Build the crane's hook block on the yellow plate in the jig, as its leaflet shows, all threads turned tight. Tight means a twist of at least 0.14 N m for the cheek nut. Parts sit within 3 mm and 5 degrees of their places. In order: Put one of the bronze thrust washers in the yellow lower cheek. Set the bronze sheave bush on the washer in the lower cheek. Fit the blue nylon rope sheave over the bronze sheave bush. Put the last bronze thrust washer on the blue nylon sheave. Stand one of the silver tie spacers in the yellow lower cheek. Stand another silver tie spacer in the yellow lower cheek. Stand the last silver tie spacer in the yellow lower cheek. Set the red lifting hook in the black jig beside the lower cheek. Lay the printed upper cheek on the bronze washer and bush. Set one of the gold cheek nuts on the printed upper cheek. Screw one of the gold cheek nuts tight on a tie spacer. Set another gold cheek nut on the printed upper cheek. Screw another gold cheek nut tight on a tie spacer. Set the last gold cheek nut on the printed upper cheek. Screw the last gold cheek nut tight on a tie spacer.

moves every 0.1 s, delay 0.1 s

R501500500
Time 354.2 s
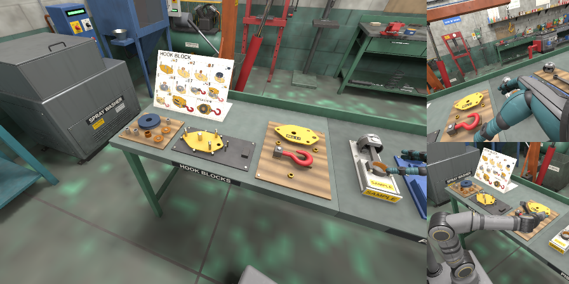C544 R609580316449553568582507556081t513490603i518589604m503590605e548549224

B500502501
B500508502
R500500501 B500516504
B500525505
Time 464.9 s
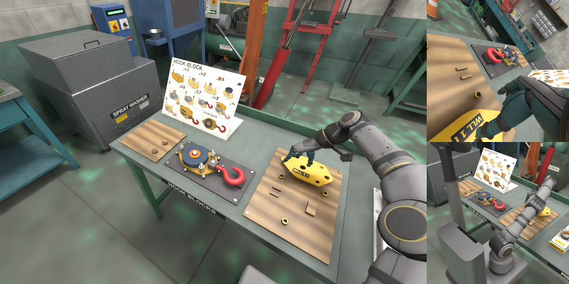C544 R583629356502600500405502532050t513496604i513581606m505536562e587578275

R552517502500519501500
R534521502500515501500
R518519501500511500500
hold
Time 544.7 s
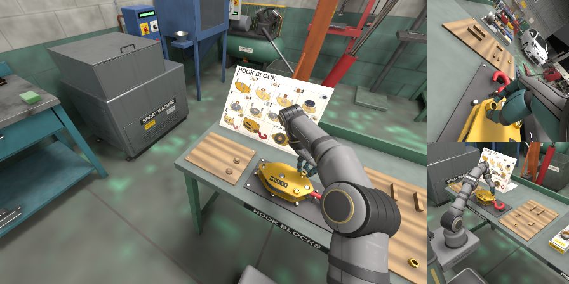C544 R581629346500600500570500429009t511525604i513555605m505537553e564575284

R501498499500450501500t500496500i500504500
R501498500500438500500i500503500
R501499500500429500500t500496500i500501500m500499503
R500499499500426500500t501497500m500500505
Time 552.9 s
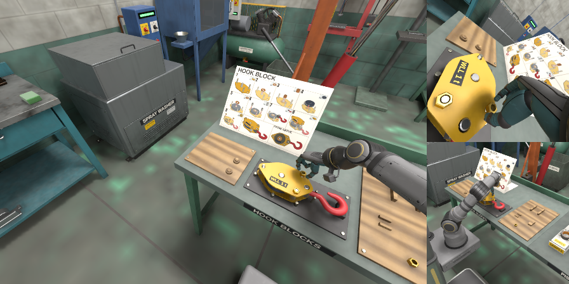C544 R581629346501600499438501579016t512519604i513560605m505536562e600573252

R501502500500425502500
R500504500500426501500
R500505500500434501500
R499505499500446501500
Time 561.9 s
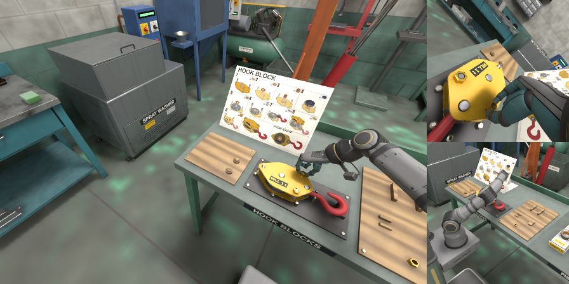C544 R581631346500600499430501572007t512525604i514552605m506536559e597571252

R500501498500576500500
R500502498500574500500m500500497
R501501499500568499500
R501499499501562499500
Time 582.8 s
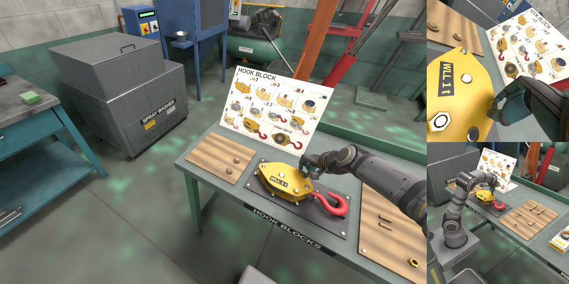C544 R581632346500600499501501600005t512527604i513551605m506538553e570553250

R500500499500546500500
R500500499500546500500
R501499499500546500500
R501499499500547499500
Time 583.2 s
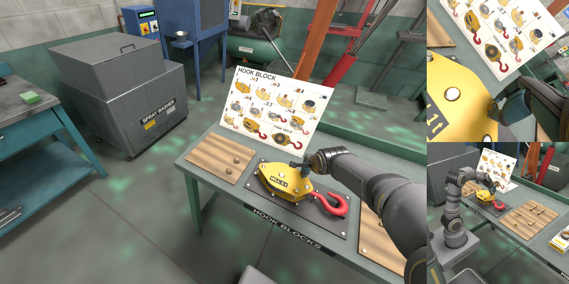C544 R581632346498600499550502587005t511527604i513552605m506538553e559551252

R501499499500547498500
R501499499500547498500
R501499499500547498500
R501499499500547499500t508532484
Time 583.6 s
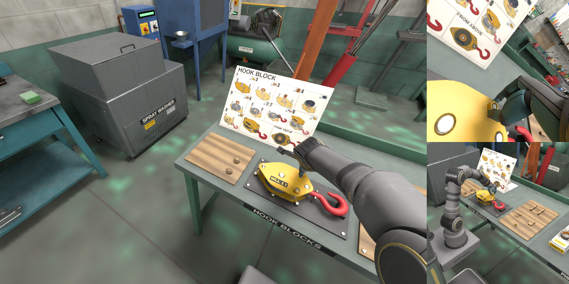C544 R581632346499600500587501550005t510527604i513551605m506538553e557553258

R501499499499546499500
R500499499499543499500
R500499499499538499500
R500499499499532500500
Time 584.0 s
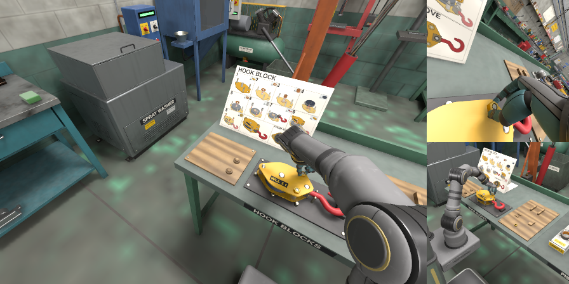C544 R581632346500600500600500503005t509527604i513551605m506538553e556558268

R500499498500527500500
R500499498500524500500t512532483
R500499498500521500500
R499499499500518500500
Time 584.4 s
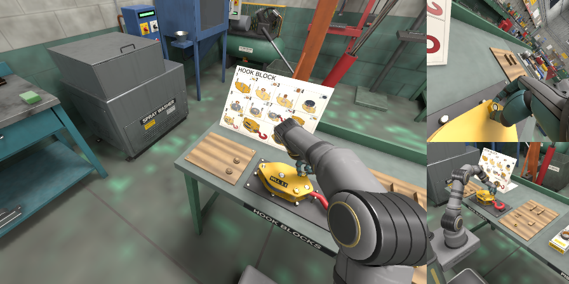C544 R581632346500600501597500475004t506528603i514551605m506538553e555563274

R499499499499516500500t516532483
R499499499499515501500
R499499499500513501500
hold
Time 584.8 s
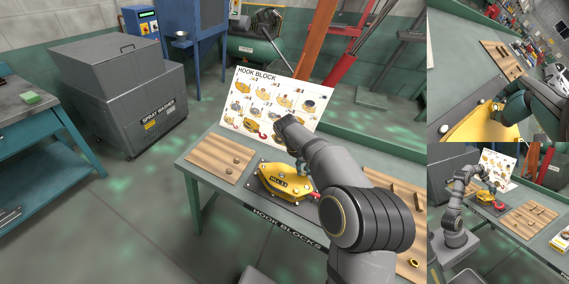C544 R581632346500600500591500458004t505528603i514551605m506538553e555566278

Rt519532483
hold
hold
Rt513522492i502479491
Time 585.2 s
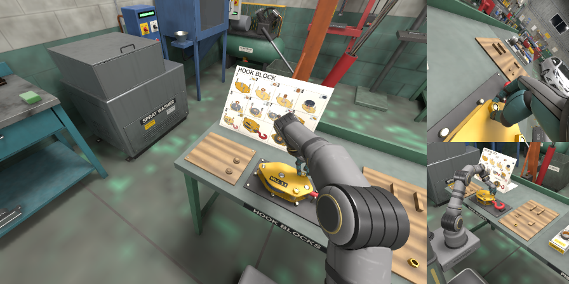C544 R581632346500600501590500455004t505528603i514551605m506538553e555567279

Rt503506499i500495499
Rt499499500i499501500
Rt499498500i497501500
Rt500497499i499501499
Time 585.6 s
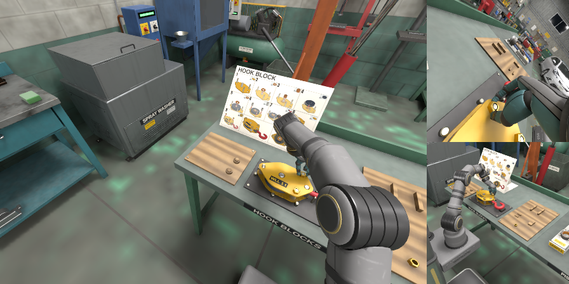C544 R581632346500600501589500455007t504527603i515554606m506538553e555567279

Ri499501499
Rt502492500i499506499m500499502
Rt505492502i498508500m500499506
Rt506494502i498508500m500498506
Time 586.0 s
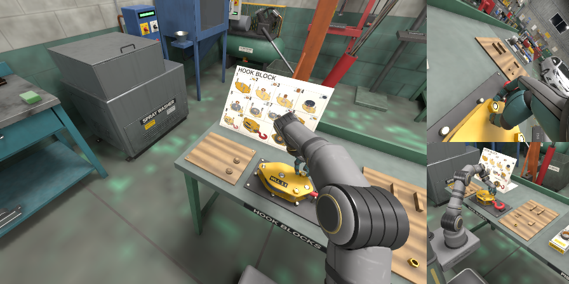C544 R581632346500600500589500455015t507520603i514560605m506537555e555567279

Rt505497501i499502500m499499506
Ri500498500m499500504
Rt502500500
hold
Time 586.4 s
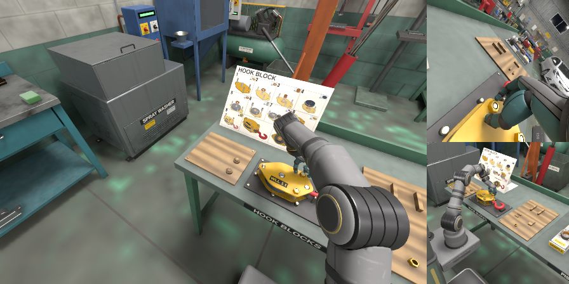C544 R581632346500600500589500455018t512518604i513561605m505536561e555567279

Rm500500501
R501496499
R503486498500498500500
R508478492500495500500
R520479478500493500500
R532486463500493500500
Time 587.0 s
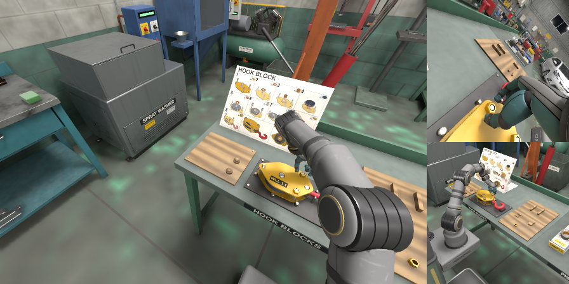C544 R582628345500600500591500458018t512518604i513561605m505536562e556563275

R542494452500493500500
R546498447500493500500
R547499445500493500500
R546500445499493500500
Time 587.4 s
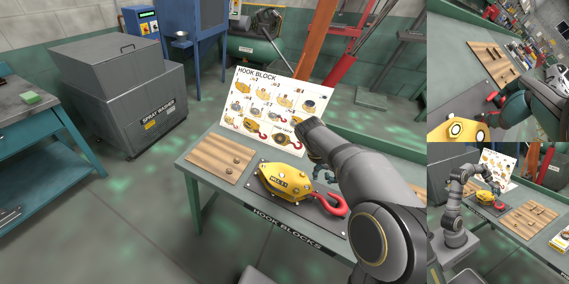C544 R595625330500600501594500466018t512518604i513561605m505536562e558554261

R547500445499493500500
R546500446499492500500
R547500446500492500500
R547500446500493500500
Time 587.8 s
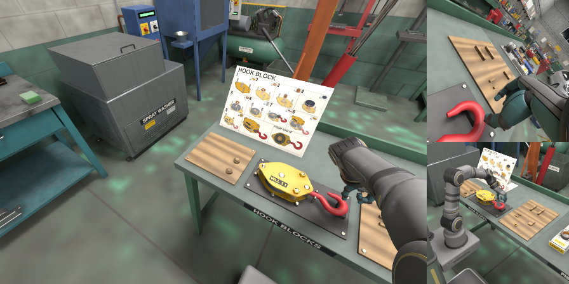C544 R608625315500600500596500473018t512518604i513561605m505536562e557551250

R546500446500493500500
R546501446500493500500
R545503447500492500500
R543509450500492500500
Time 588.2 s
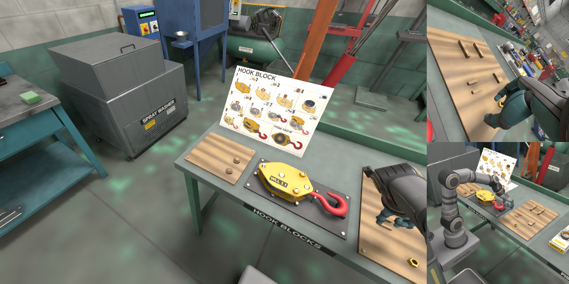C544 R625626295499600500598501482018t512518604i513561605m505536562e556548238

R536519458500493499500
R527526468500493499500
R517530481
R509527490500496500500
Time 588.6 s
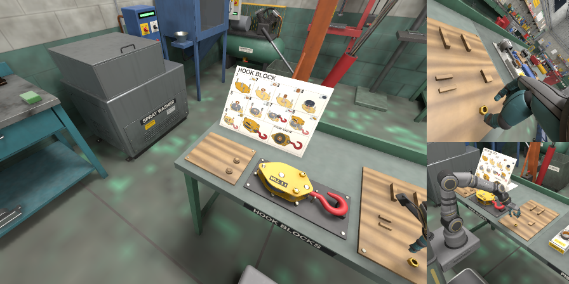C544 R637632282500600500600500490018t512518604i513561605m505536562e557548238

R503518497
hold
hold
hold
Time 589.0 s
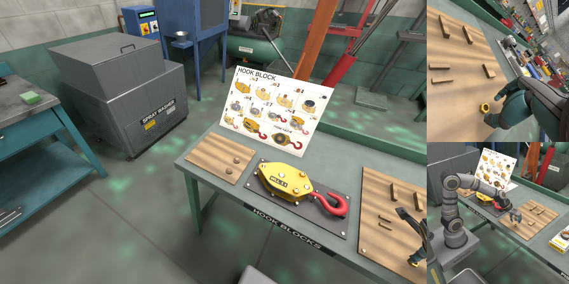C544 R638637280500600500600500493018t512518604i513561605m505536562e559549239

R502507501500498500500
R503513502500497500500
R502518502500497500500
R501517502
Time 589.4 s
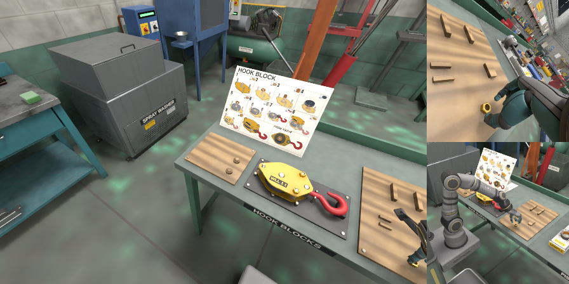C544 R638640281500600500600500495018t512518604i513561605m505536562e560549241

R500513501
hold
hold
R501500500
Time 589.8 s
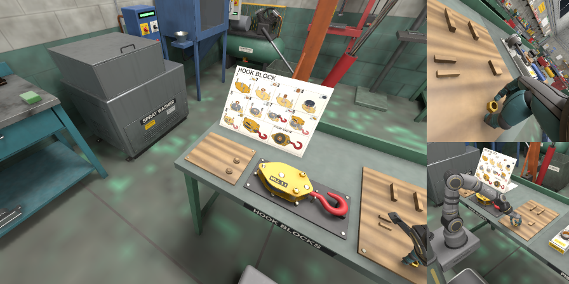C544 R638644281500600500600500496018t512518604i513561605m505536562e561549243

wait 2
Rt501504500i500496500
R501499500
Rt500504500
Rt500504500i499496500
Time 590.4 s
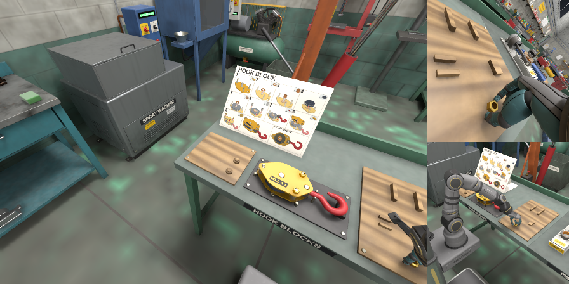C544 R638644281500600500600500496013t513521604i513557605m505536562e561549243

hold
Rt500504500i500496500
Ri500495500
Rt500503500
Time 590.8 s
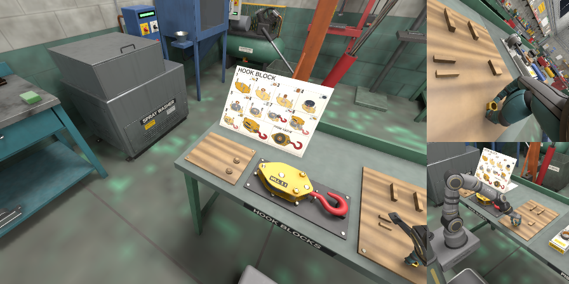C544 R638644281500600500600500496008t513525604i513554605m505536562e561549243

Rt500503499i500496499
Rt501509497i502491497m500500498
Rt502515495i503486495m500500497
Rt501515495i502486495
